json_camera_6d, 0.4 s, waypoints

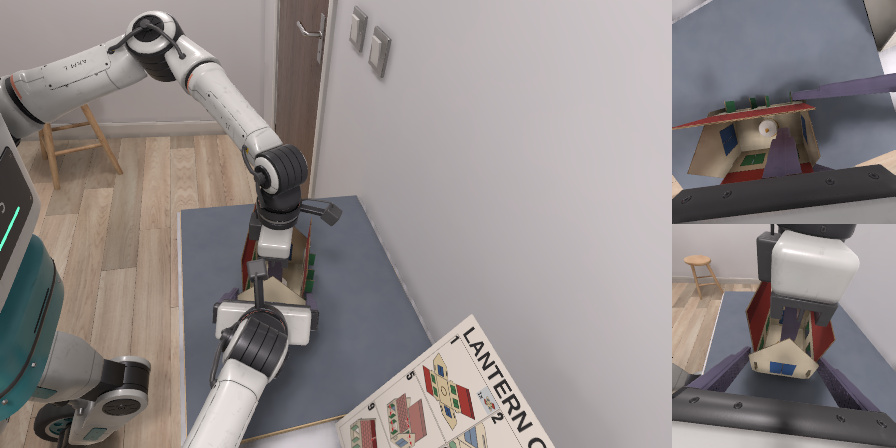R -114 133 728, -8 -5 100, 99 9 9, 121. L -114 110 761, -13 73 67, -1 67 -74, 0. Camera 679, 13 -73 -67
{"right": {"position": [-0.114, 0.133, 0.728], "rotation": [0.098, -0.994, -0.044, 0.992, 0.093, 0.089], "gripper": 0.121}, "left": {"position": [-0.114, 0.110, 0.761], "rotation": [0.991, 0.106, 0.084, -0.010, 0.674, -0.738], "gripper": 0.000}}

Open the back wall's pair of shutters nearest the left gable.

{"right": {"position": [-0.114, 0.137, 0.730], "rotation": [0.098, -0.995, -0.034, 0.991, 0.094, 0.090], "gripper": 0.114}, "left": {"position": [-0.139, 0.105, 0.756], "rotation": [0.942, 0.254, 0.218, -0.009, 0.672, -0.741], "gripper": 0.000}}
